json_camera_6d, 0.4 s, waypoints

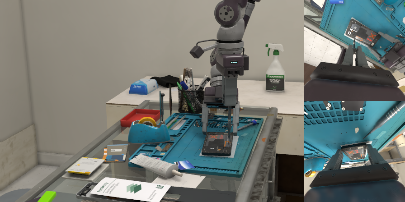R 192 82 1429, -9 93 -36, 98 2 -19, 74. L 198 -3 1295, 4 96 27, -8 -26 96, 14. Base. Camera 486, -3 -96 -26
{"right": {"position": [0.192, 0.082, 1.429], "rotation": [0.173, 0.367, 0.914, 0.981, 0.022, -0.194], "gripper": 0.074}, "left": {"position": [0.198, -0.003, 1.295], "rotation": [-0.996, 0.056, -0.068, -0.081, -0.263, 0.961], "gripper": 0.014}, "base": [0.000, 0.000, 0.000]}

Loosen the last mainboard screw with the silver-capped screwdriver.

{"right": {"position": [0.193, 0.081, 1.429], "rotation": [0.183, 0.367, 0.912, 0.978, 0.024, -0.206], "gripper": 0.069}, "left": {"position": [0.198, 0.000, 1.295], "rotation": [-0.992, 0.000, 0.129, 0.125, -0.268, 0.955], "gripper": 0.001}, "base": [0.000, 0.000, 0.000]}
